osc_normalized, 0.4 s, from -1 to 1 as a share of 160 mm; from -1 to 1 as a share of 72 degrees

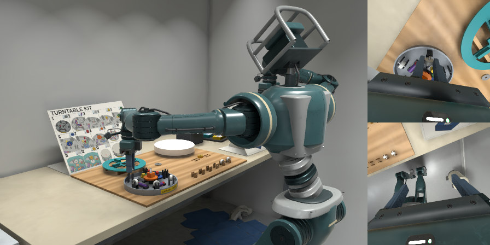R 306 -293 263, -1 0 -100, 0 -100 0, 110. L 482 372 74, 0 0 -100, 60 -80 0, 22. Base. Camera -626 1130 531, 71 -67 -20, -68 -73 1

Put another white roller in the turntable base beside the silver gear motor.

[0.000, 0.000, 0.000, 0.000, 0.000, 0.000, -1.00, 0.003, -0.004, -0.045, 0.000, 0.000, 0.000, 0.99, 0.000, 0.000, 0.000]
